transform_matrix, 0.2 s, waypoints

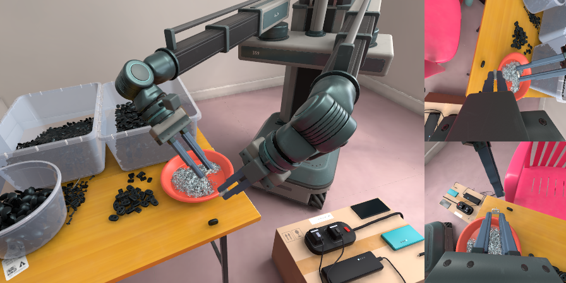R 877 -56 730, 5 66 -75, 93 -30 -21, 16. L 904 13 720, 11 -60 -79, -28 -78 56, 6. Camera 1203 170 1102, -68 -42 -60, -48 87 -6
right matrix: 0.364 0.930 0.051 0.877 0.684 -0.304 0.663 -0.056 0.632 -0.207 -0.747 0.730; gripper: 0.016
left matrix: 0.955 -0.277 0.106 0.904 -0.160 -0.782 -0.603 0.013 0.250 0.559 -0.791 0.720; gripper: 0.006

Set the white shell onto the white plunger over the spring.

right matrix: 0.365 0.930 0.036 0.875 0.682 -0.294 0.669 -0.040 0.633 -0.220 -0.742 0.731; gripper: 0.000
left matrix: 0.985 -0.154 0.077 0.894 -0.062 -0.732 -0.678 0.024 0.161 0.664 -0.731 0.734; gripper: 0.000
